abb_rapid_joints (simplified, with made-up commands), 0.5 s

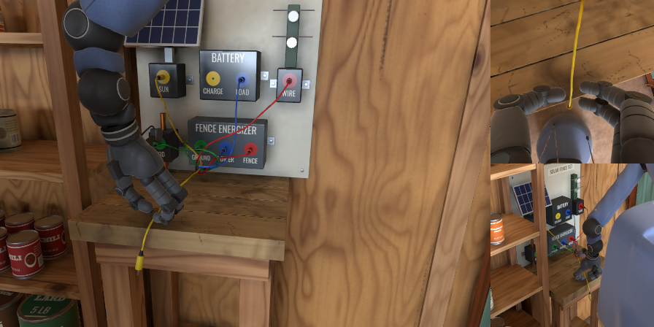R joints 105 10 -129 125 -60 -26 -70, 608 -3 796, 35 -2 -94, 0 -100 2, 21, tips 0 -22 158, 15 21 160, -15 21 159. Torso joints 674. Camera 160 -465 1093, 83 48 -29, 50 -86 2
MoveAbsJ [105.2,9.6,-128.7,125.3,-60.1,-25.7,-70.0], v10, fine, tool0;
g_MoveTo 20.8;
Set_thumb [0.0,-22.2,158.1];
Set_index [15.2,20.9,159.6];
Set_middle [-15.2,21.4,159.4];
Set_torso [674.2];

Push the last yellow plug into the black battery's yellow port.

MoveAbsJ [103.6,9.7,-129.1,123.9,-59.8,-27.0,-71.2], v40, fine, tool0;
g_MoveTo 19.8;
Set_thumb [0.0,-22.3,158.2];
Set_index [15.2,20.7,160.6];
Set_middle [-15.2,21.2,160.0];
